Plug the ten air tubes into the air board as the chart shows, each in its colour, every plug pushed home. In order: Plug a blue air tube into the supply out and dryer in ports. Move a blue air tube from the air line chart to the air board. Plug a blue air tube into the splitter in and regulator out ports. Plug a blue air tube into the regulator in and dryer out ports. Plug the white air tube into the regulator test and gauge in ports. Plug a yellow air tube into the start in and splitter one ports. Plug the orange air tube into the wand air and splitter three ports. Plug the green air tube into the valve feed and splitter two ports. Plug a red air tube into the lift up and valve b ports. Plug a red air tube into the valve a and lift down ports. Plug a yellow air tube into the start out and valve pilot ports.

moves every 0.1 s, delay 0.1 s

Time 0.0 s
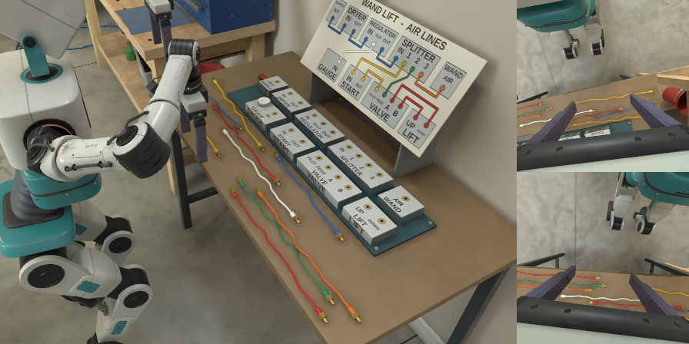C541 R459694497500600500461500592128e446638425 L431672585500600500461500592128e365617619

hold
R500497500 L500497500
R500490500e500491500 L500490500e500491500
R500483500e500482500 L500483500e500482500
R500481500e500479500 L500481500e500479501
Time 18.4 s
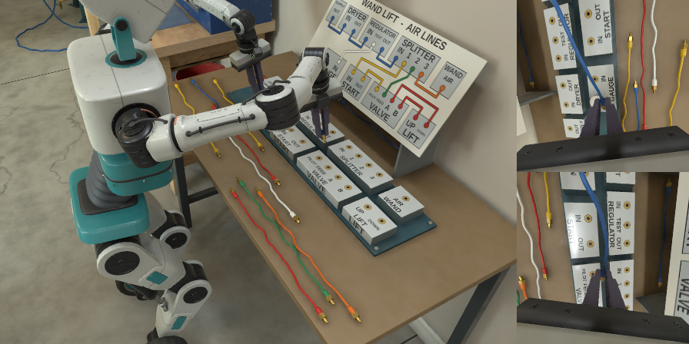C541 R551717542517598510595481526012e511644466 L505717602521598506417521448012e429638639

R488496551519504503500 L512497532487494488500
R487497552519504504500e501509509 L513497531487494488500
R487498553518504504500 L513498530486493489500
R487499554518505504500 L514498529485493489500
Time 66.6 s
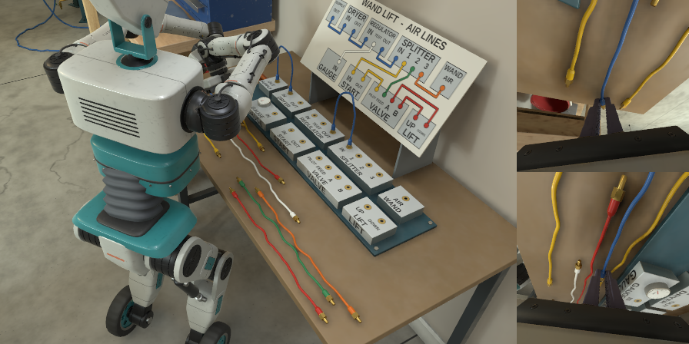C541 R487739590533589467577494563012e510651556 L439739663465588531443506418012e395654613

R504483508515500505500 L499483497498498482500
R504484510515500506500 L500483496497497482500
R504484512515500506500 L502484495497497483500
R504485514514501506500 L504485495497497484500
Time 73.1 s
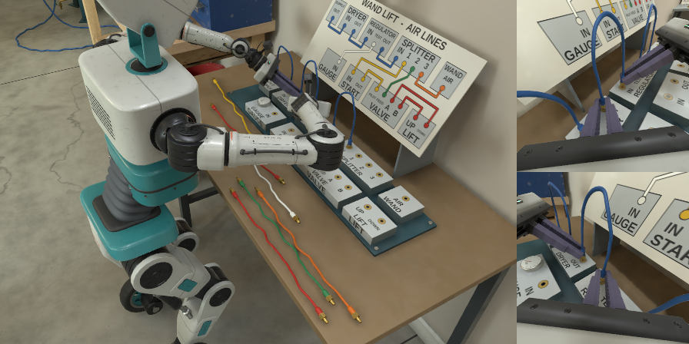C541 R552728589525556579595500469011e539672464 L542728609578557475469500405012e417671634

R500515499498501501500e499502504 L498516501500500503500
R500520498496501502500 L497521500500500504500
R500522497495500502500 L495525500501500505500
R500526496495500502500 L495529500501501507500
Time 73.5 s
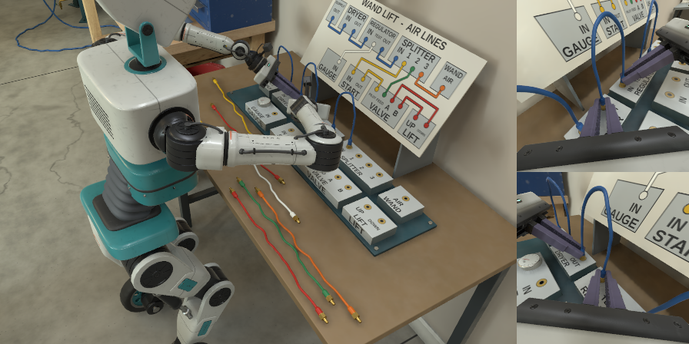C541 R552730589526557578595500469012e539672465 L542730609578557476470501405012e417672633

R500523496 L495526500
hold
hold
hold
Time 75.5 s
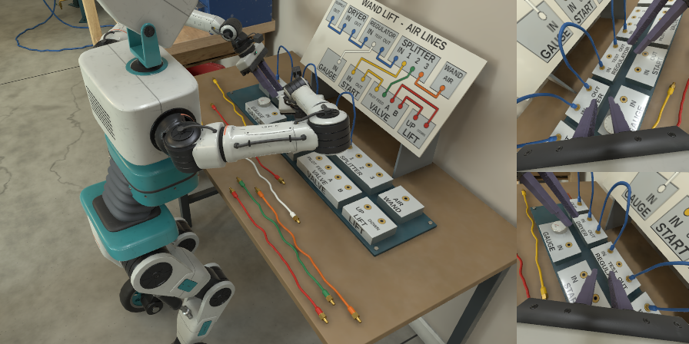C541 R541722560519582555598487486027e538648451 L518722606554583484453514413027e409655635

R496500451482494499500 L472499496510507514500
R497500451482494499500 L472500496511506514500e508482496
R497500450481493499500 L473501496511506513500
R498501450481493498500 L474501496510507513500
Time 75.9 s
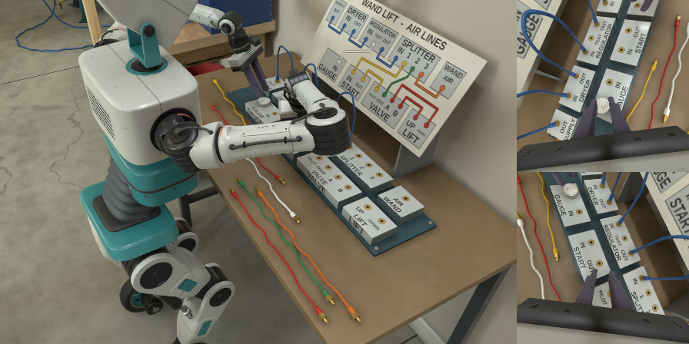C541 R539722542516592536599484498027e536644445 L507721604538592493444517419027e411650634

R498502450482494498500e495491488 L473502495510507514500
R499502449482494499500e494490488 L474501495511506514500
R499501449482494499500 L475501494511506514500
R498501451482494499500 L475502493510506514500
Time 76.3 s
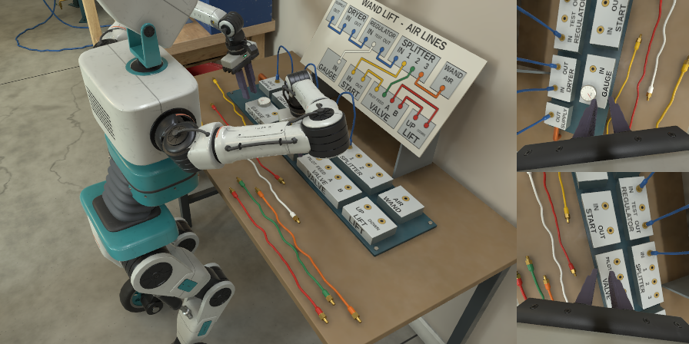C541 R538722517515598510598483514027e533639437 L494722602516598508431517429027e417643631

R496502454482493498500 L477502491510506514500
R495503457481493498500 L479503487510506513500
R493503461482494498500 L481503483511506513500e531486483
R491503465482494498500 L483503480511506514500
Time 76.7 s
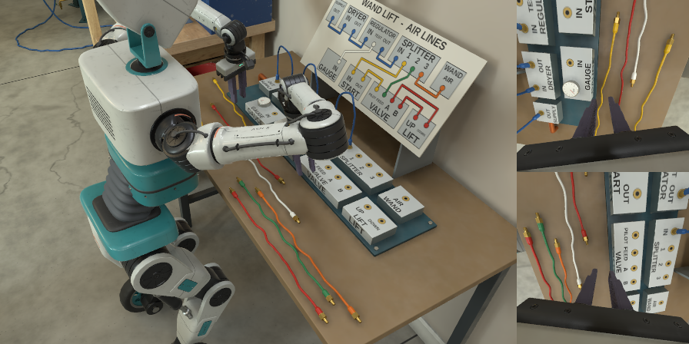C541 R535723499518597486595486527027e532638436 L485723597499597523422514439027e428638626

R489504468482494499500 L484503477511506514500
R488505470482494499500e502493520 L485505475510506513500
R487505472482494498500 L486506473510507513500
R487506474483494498500 L488507474510506513500
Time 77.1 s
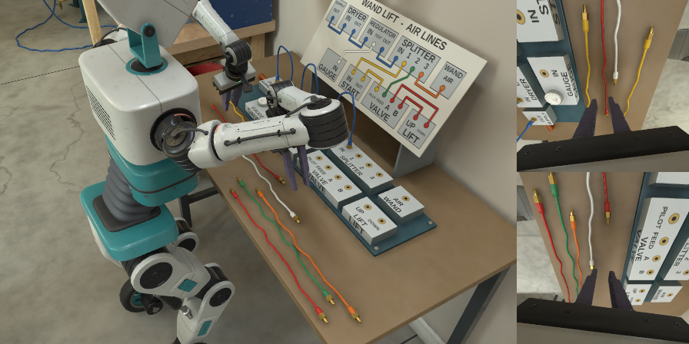C541 R530725485523590463592493539027e533635444 L478725586483590540415507449027e445636614

R489509479485495499500 L490509478509505512500
R492510485488496499500 L493510484507504509500
R496507492493497500500 L496506492504503505500
R499502497498499500500
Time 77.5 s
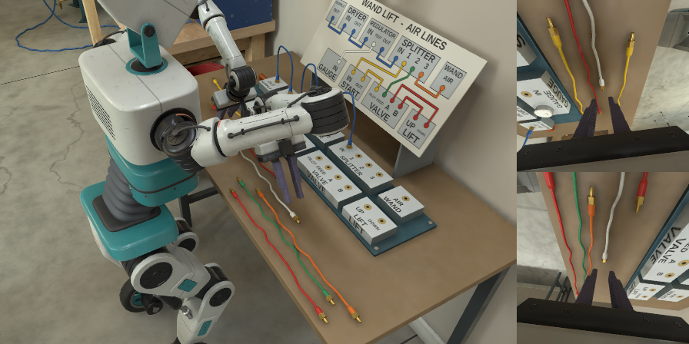C541 R526728479526582449589500545027e535636452 L475728579475582551411501454027e456639603

hold
hold
R501510501 L501510500499499500500
R501520501500499500500 L501520500
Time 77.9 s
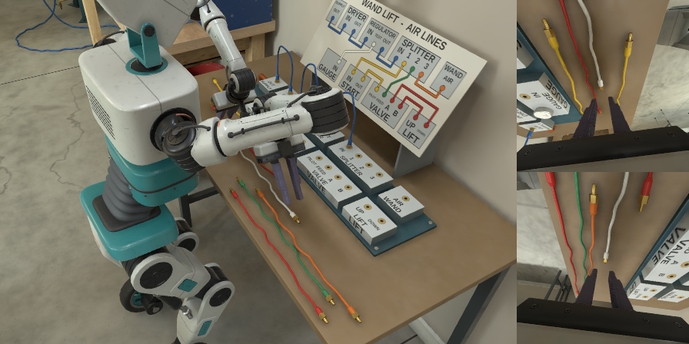C541 R526729478527582449589500546027e535637453 L474729579474582551411501455027e457639602

R502526501 L501526500500499500500
R501526501 L500526499
R501521500 L500522500
R501515500501499500500 L500515500
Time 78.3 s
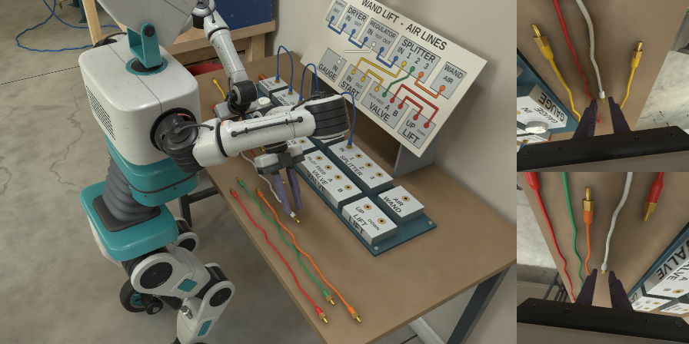C541 R527740479527582449589500546027e537644457 L475741579473582551412500453027e460647601

R500510500e502512499 L500509500
R499505500e503512495 L500506500
R500502500
R500501500
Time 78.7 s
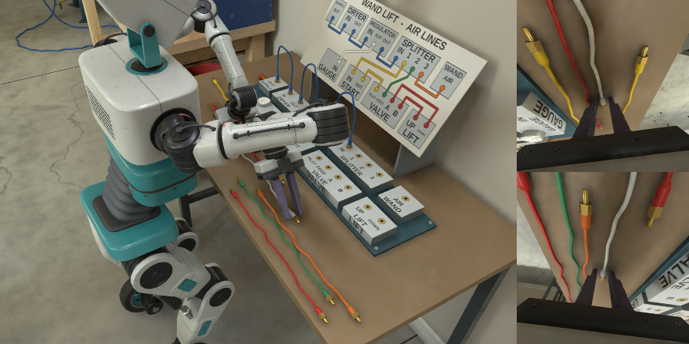C541 R527743479527582450588500547027e538648457 L475743579473582551412500453027e461649601

hold
R500500500500500500473 L500500500500500500473
hold
hold
hold
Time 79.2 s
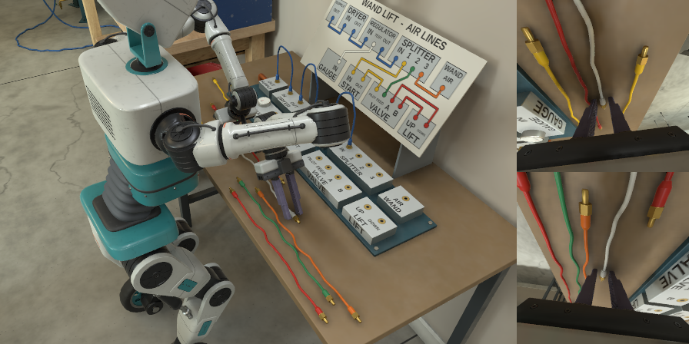C541 R527743479527582450588500547027e538648456 L475743579474582551412500453027e461649601

hold
hold
hold
hold
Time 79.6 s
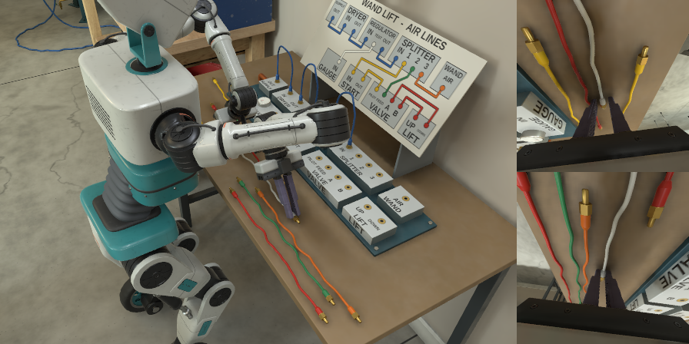C541 R527743479527582450588500547012e538648456 L475743579474582551412500453020e461649601

hold
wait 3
R501492502504500500500 L500492501498499498500
R503484504508499499500 L500484502495498495500
R506480508513498497500 L499480503493497492500
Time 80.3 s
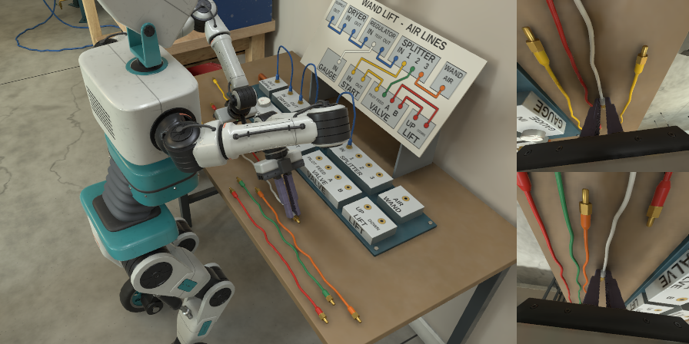C541 R527742479527583452588499547012e538647454 L475742579474583550412501453012e460648602

R509479513516498497500 L499480505492497490500
R513480519517499497500 L499481507491496489500
R515482523518499497500 L499482507491495488500
R516485527518500498500 L500484507491495488500
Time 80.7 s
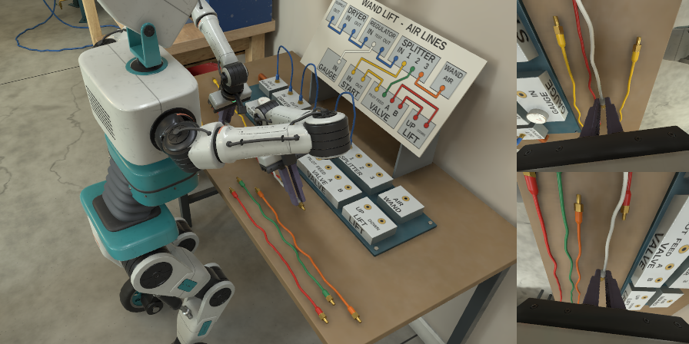C541 R532732486533591475586482547012e534642435 L474733582487592536415508447012e443639617

R516486530518500498500 L502486507491495489500e460492524
R517488532518501498500 L503488508491495488500e460495520
R516489534518502499500 L504490507491494488500
R515489536519502499500e496502490 L505491506491494488500
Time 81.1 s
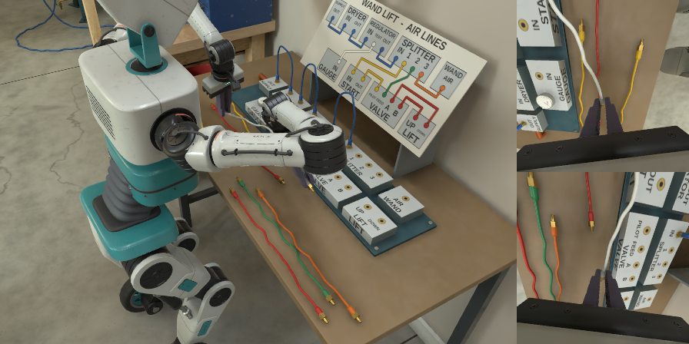C541 R539727499536593500586467539012e531644428 L475727585502598522422515439012e426637626

R514491537519503500500 L506491507491494488500
R514492538518503500500 L507491506491494488500
R513493539518504501500 L508492505491493488500
R512493540518505502500 L510494504491493488500
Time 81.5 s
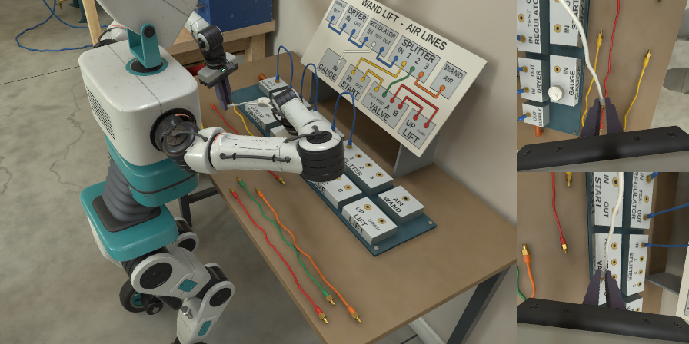C541 R545723513537591521587459526012e531645426 L478723588516598510430519431012e414640631

R511492541518505502500 L511494504491493487500
R509493542518505502500 L513494503491493487500
R508494542518506503500 L515494503491492487500
R507494543517507504500e507505518 L517494503491492487500
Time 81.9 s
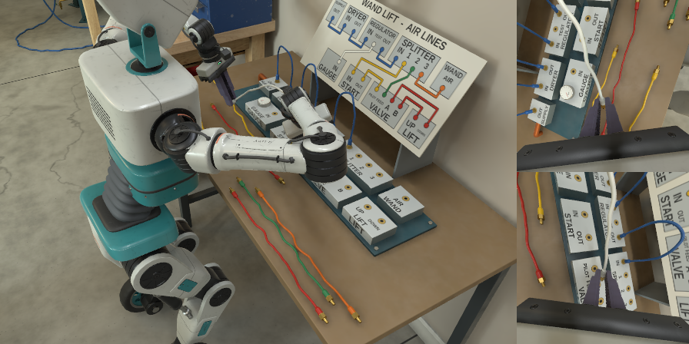C541 R550720531537583541590457508012e533648430 L483720589534594499442521421012e400646635

R506495543516507505500 L518494503491492487500
R504495543516507505500 L520495502491492488500
R504496542516508506500 L523496502491491488500
R503496541516509507500 L527496503491491487500
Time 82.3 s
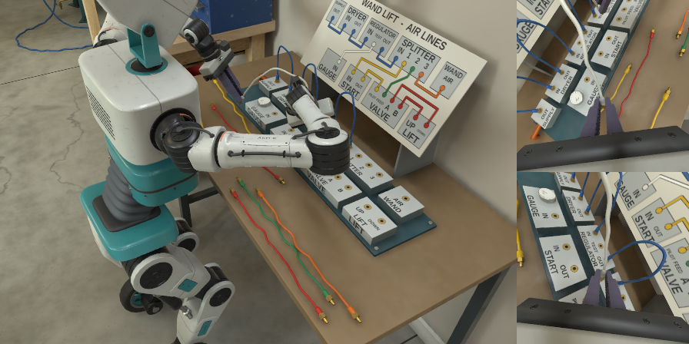C541 R553718550537574557592463488012e536651439 L491718590551585492456518412012e393651636

R502497540515509508500e505514524 L529497503490491487500e500507501
R502499538514509508500 L532499503490491487500
R503502534513509509500 L535501503491491487500
R505506527512509510500 L535506504491491487500
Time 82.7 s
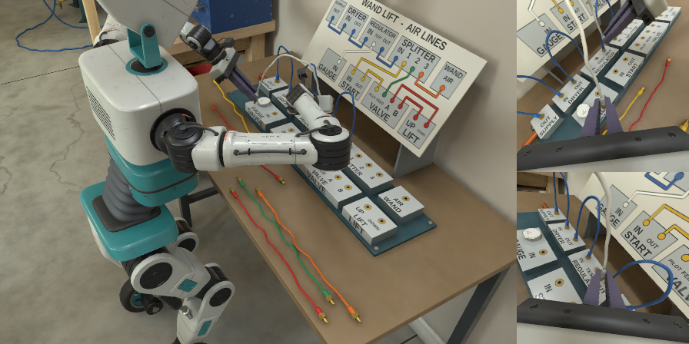C541 R555716569537563568592481467012e539660451 L505717591569571488474510404012e395657636

R508510520511509510500 L532509504491491488500
R508513513509507508500 L523512504493493491500
R507514507506505505500 L514513503495495494500
R504508503 L506509502
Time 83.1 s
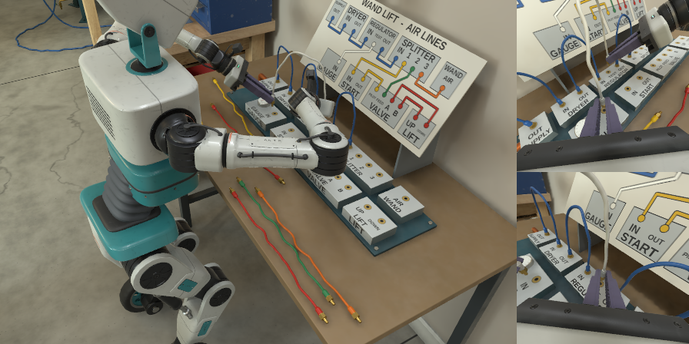C541 R558720577538558572589498455012e539667454 L517720592579560489485502401012e399664637

hold
hold
hold
R499503500 L500502500501500501500
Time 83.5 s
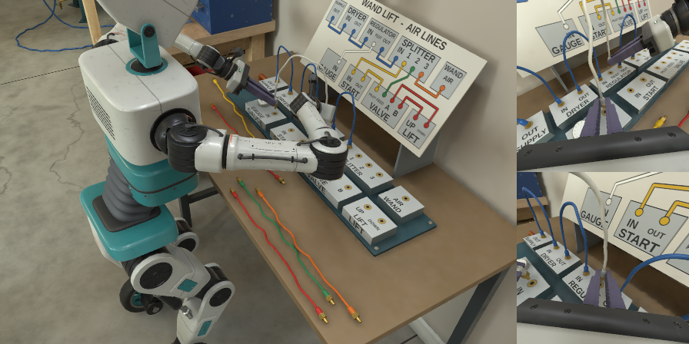C541 R559722577538557573588500453012e539670455 L518723593581557489487500401012e400667637

R498506500 L499505500501500503500
R499508499e500500500 L499508500501500503500
R499509500e500501501 L500509500
R500510500e499506502 L500510500
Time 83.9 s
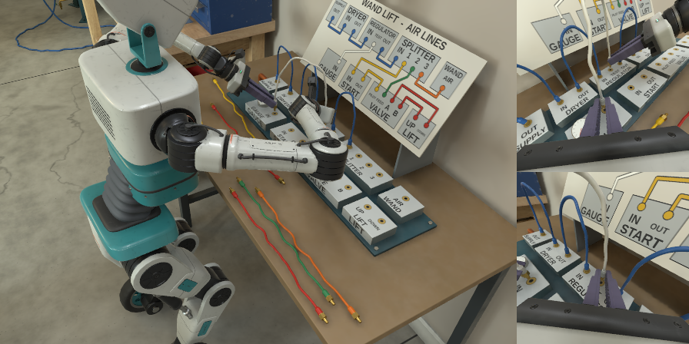C541 R559726577538557573588500453012e539671455 L518726593579560490487501401012e401667637

R500511500 L500510500
R500509500499500501500 L500509500
R500510499 L499511500500500501500
R500515498498500501500 L498514501500500503500
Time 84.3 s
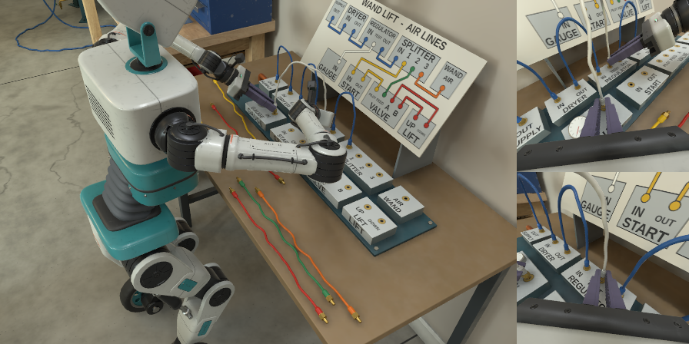C541 R559729577538557572588500453012e539673456 L518729593580559490487501401012e402669636

R499520497497500502500 L497518501499499504500
R499523497495501503500 L497521501499499505500
R499526496 L496524501499499506500
R499522496 L496521501e507498500
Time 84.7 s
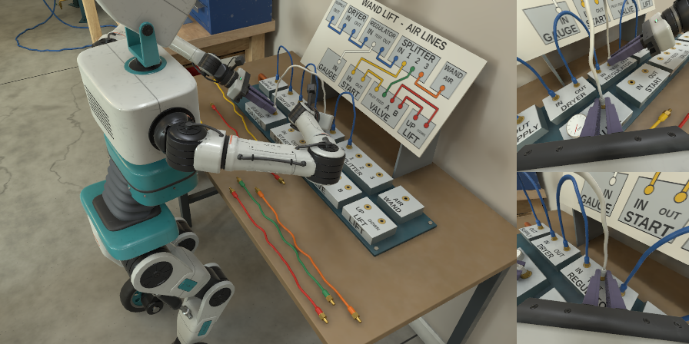C541 R559731577538558572588500453012e539675456 L518731593580560490487500401012e402670636

Le507497500
hold
hold
R500520497
R500519497495500503510 L497520501499499506510
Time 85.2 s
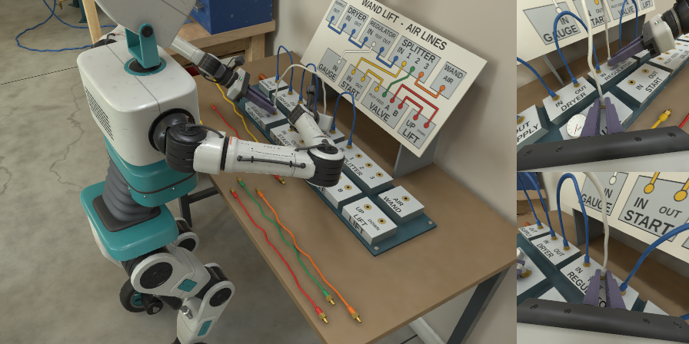C541 R559732577538557572588500453012e539676456 L518731593580559490487501401012e402669636

R500511499497500502504e501496501 L498511501500499503504
R500503500500501500515e500499501 L500503500500500500515
R500501500 L500501500
L500501500500500501500
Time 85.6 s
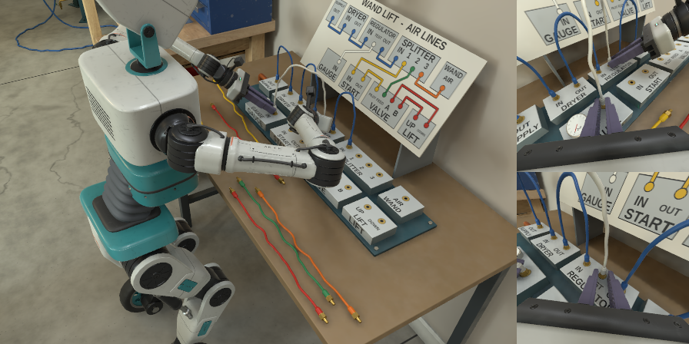C541 R559732577539557572588500452027e539676455 L518731593580559490487501401022e401670636

hold
hold
hold
hold
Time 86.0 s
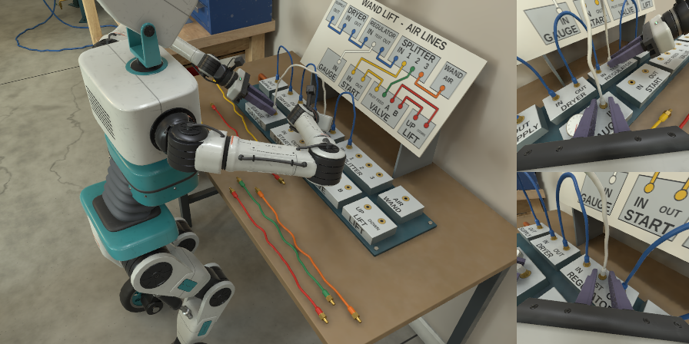C541 R559732577539558572588500453027e539675456 L518731593580559490487501401027e402670636

Re499506498
Re498512496
R500500500500500500508e497515496 L500500500
R497495495 L494495501
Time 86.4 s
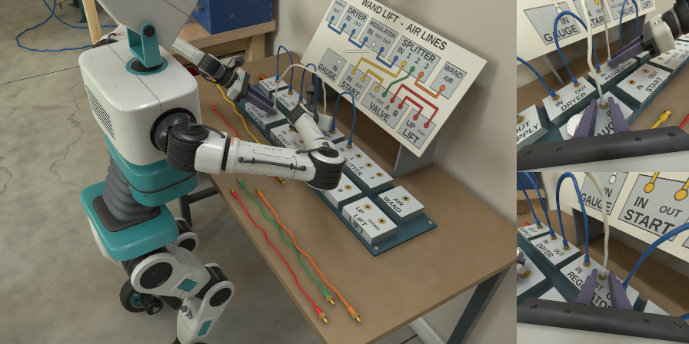C541 R559732577539558572588500453027e538679455 L518731593580559490487501401027e402670636

R493489487 L486489502
R489486484497497499500 L481486500502502503500
R487487486491494499500 L479486499506504508500
R486490488486492498500 L477490501508506511500
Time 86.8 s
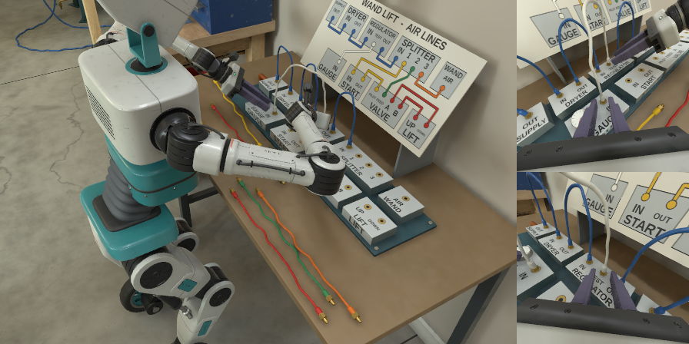C541 R555727572537560571589497455035e538677450 L512726593578562490485503401027e397666637

R485492490484491498500 L475493504508508512500
R485494490484491498500 L474494510509508513500
R487495489484491498500 L473495515509508514500
R488496488484490498500 L472497520509508514500
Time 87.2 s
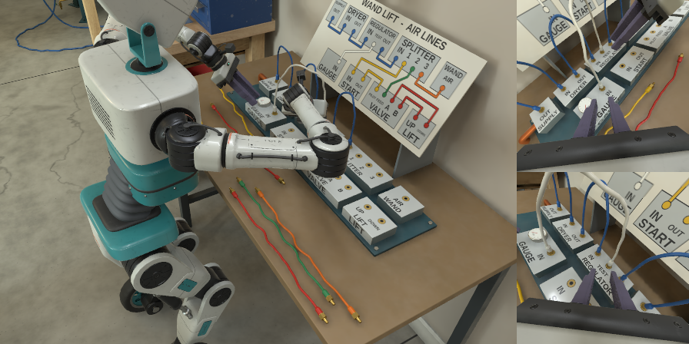C541 R548724567531574560594486469035e539666452 L501723596565576492473513404027e392657636

R488497488483490498500 L473498526509508513500
R488498487483491498500 L474499530509508513500
R487498487484491498500e498481515 L476499531509508513500e493492498
R486499487484491497500 L478499533509508513500e498492498
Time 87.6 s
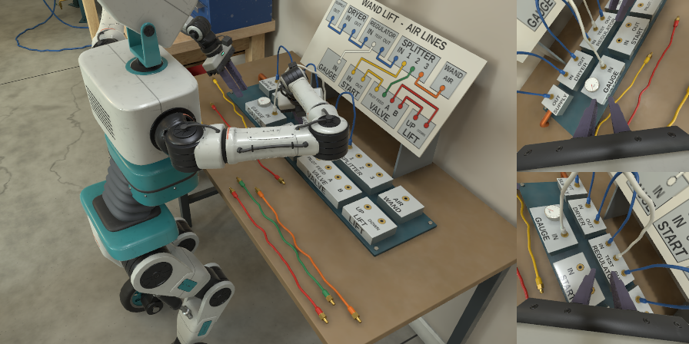C541 R542722561525587542597477491035e539655459 L488722610546589497457520412027e386652635

R485499487484491497500 L479500535509508513500e501495499
R483500487484491498500 L481501537509507514500e505494500
R482500487484491498500 L484501538509507513500e509493500
R480501486484491498500 L487502539509508513500e513492500
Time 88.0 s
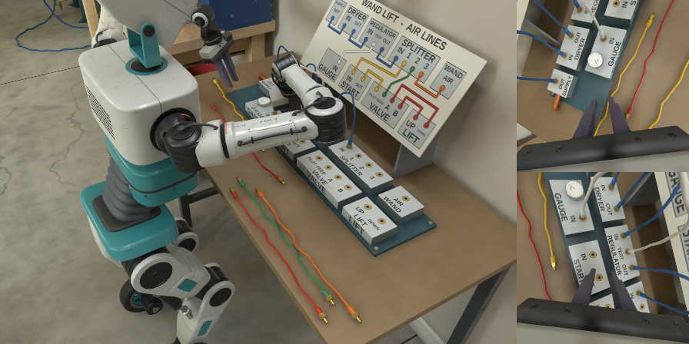C541 R535722555523594523596474510035e538649467 L480722626529596505443521420027e387650635

R478501487484491498500 L488502540510508513500e514494501
R477502488484491498500 L490501538510507513500e516494501
R477501490484491497500 L491502536510507513500e518492500
R477502493484491497500 L490503533510507513500
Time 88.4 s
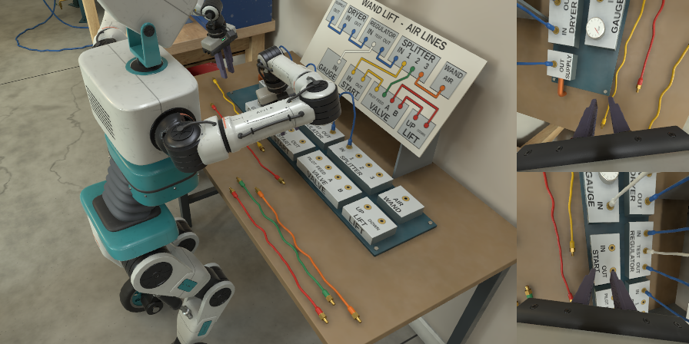C541 R525722550525597503592475530035e535645478 L476722643511598517430520431027e394647635

R477502497484491498500e484492536 L490502530509508512500
R478502502484491498500e480492539 L489502526509508512500
R479502506484491498500e477497541 L488503521510507513500
R481503509484491498500 L486504517510507513500
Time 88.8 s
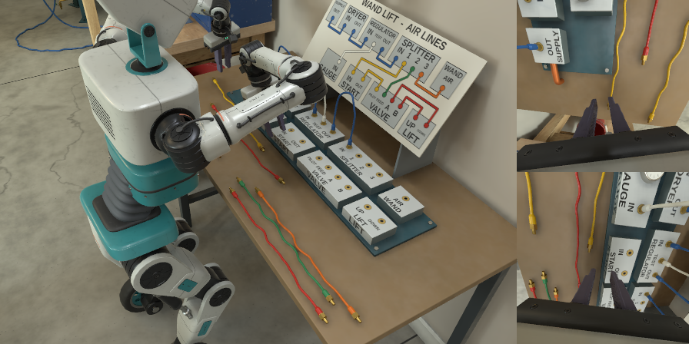C541 R516723550528595486587481545035e529643491 L472723653497596528421515441027e398646635

R483505511484491498500 L485503515509508512500
R483506512485490497500 L484505514509508512500
R484506513485490497500 L484506513510508513500e509506501
R487508511486492498500e471517531 L487508510509507512500e508510502
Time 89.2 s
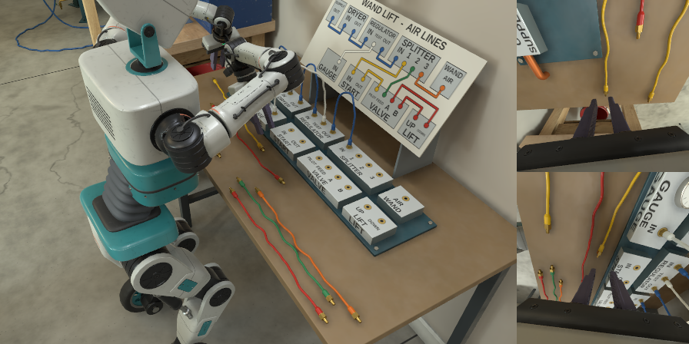C541 R508725556535587466578493562035e514647513 L464726661483587545411506454027e404646635

R491509508488493498500e478523523 L491510507507506510500e508507501
R495507504493495499500e487518513 L495507504504504506500e508502500
R498503501 L498502501502501502500
L500500500
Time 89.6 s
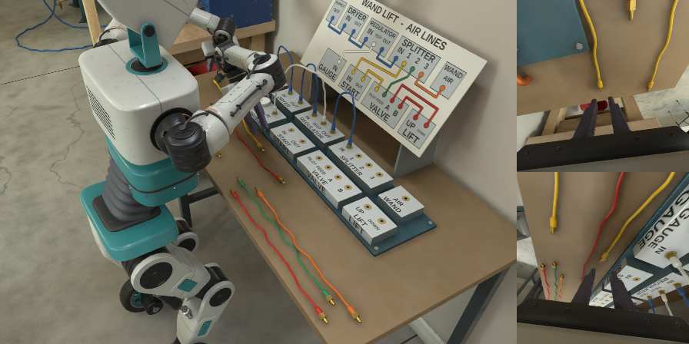C541 R505728558539582458573501568035e508654520 L462728663477582552408501460027e406648635

R500500500500500499500 L500500500
hold
R500500500500500500500
R500500500
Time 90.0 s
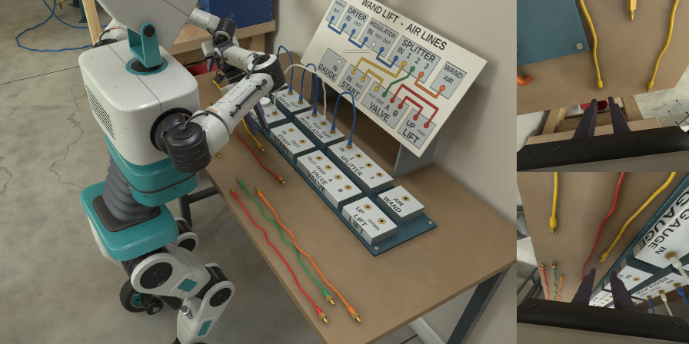C541 R505728558539582458573500568035e507654520 L462728663477582552409501460027e406648635

R500507501e501508500 L501507500
R500517501500499500500e501515501 L501516500500501500500
R501524501500498500500e501521501 L501524500500502501500e502518503
R501527502500498500500e501524501 L501527500
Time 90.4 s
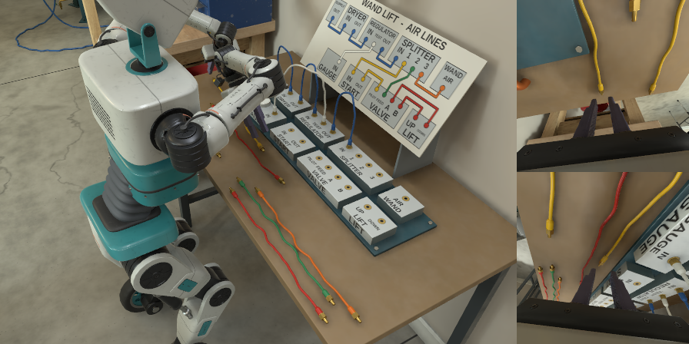C541 R505734558540582458572500569035e508659520 L462734663478582553408500461027e408651635

R500524502e499523500 L500524500500501500500
R500518501e500518499 L501516500500501499493
R500511500 L500511499
R500506500 L500506500500500500500
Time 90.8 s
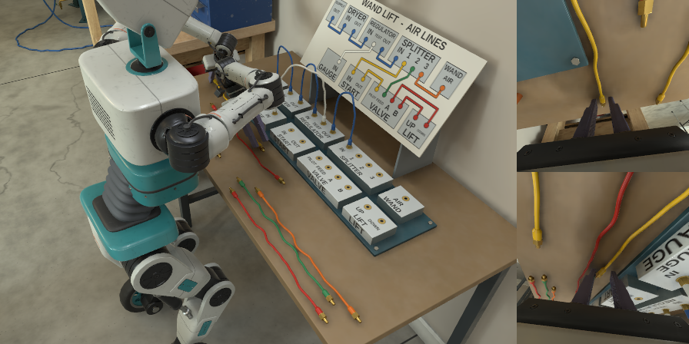C541 R505743559540582459572500570035e507667520 L462743663478582553408500462027e409656635

R500503500 L500503500
hold
hold
R500500500500500500465 L500500500500500500480
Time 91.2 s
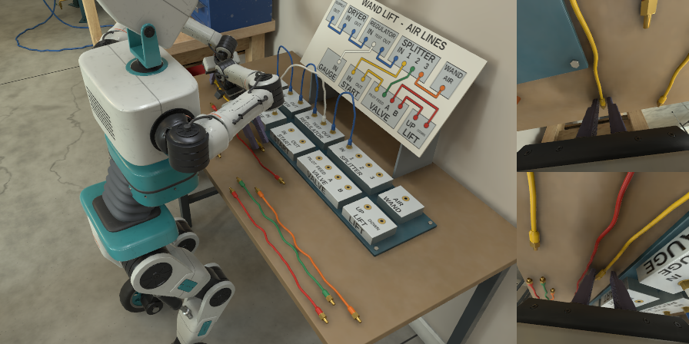C541 R505743559540582459572500570035e507668520 L462743663478582553408500462020e409656635

hold
hold
hold
hold
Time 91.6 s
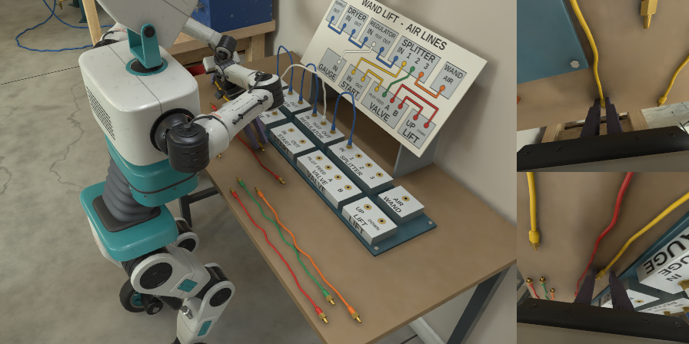C541 R505743559540582459572500570019e507668520 L462743663478582553408500462012e409656635

hold
hold
hold
R502491498503500500500 L501491498498499498500
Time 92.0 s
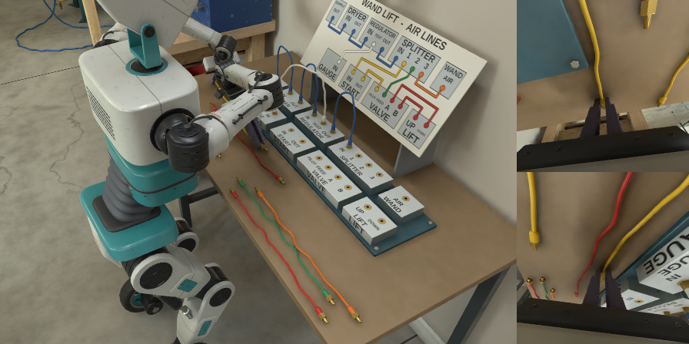C541 R505743559540582459572500570012e507668520 L462743663478582553408500462012e409656635

R506482495507500501500e521479485 L503482495495499496500
R513477490512500502500e531468474 L507476488493498493500
R520477486516500503500e539468461 L511477481490497490500
R525480483517501504500 L513480476489496489500
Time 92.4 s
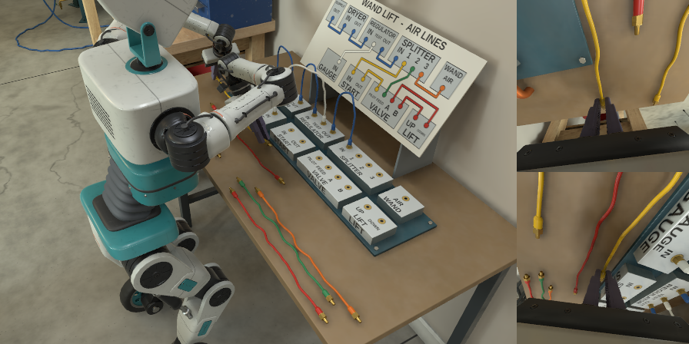C541 R511735555539589474571489569012e520656509 L465734657486589543409505459012e403652636

R527482483517502504500 L514482472489496489500
R528486484517503504500 L515485469489496489500
R529488485517503504500 L515487468489495489500
R529489485517503504500e523504438 L516489466489495489500
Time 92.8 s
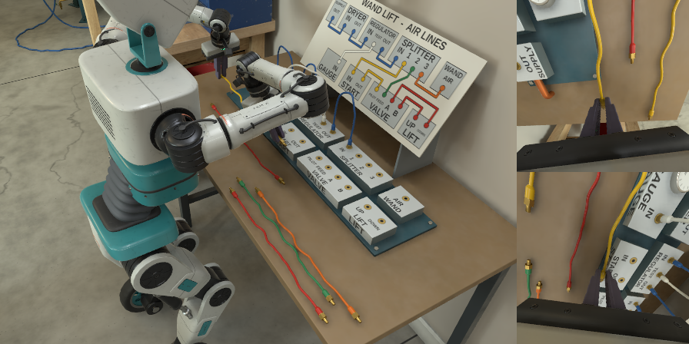C541 R521729549534594495574477563012e532652490 L470728646497596529413512452012e399651636

R529490485517504504500e518510437 L517490465488495488500
R529491486517505504500 L518491464488495488500
R529492487517505504500 L518492463489494489500
R528493487517506505500 L519494462489494489500
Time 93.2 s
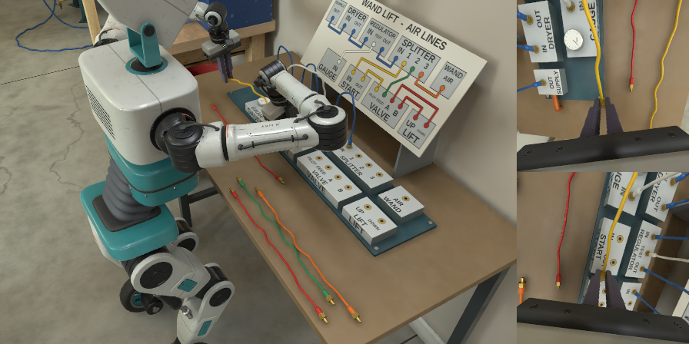C541 R535724541528594521580465549012e539655456 L478723628514598511421518442012e395652636

R527493488517506505500 L520493461489494488500e496501500
R527494489516507505500 L520493460489494488500e497500500
R526494489516507505500 L521494460489493488500e499501500
R526494490516507506500 L523495460489493489500
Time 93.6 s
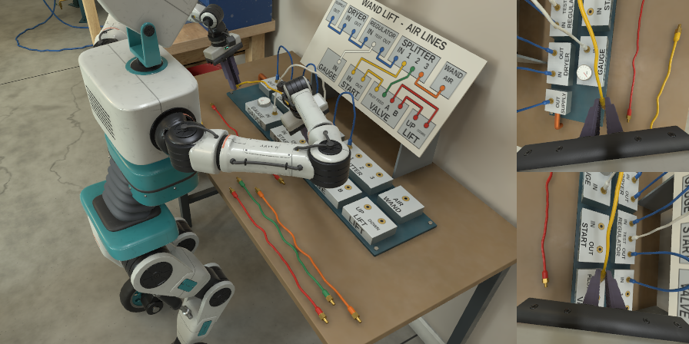C541 R546721537525589539586461533012e537659438 L486721613528596499429520433012e395652636

R525495491515508507500 L524494460489493489500
R525495491515509507500 L525494459489493489500
R524495492515509507500 L526495460489493488500
R523495493514509507500 L527495459489493488500e514501500
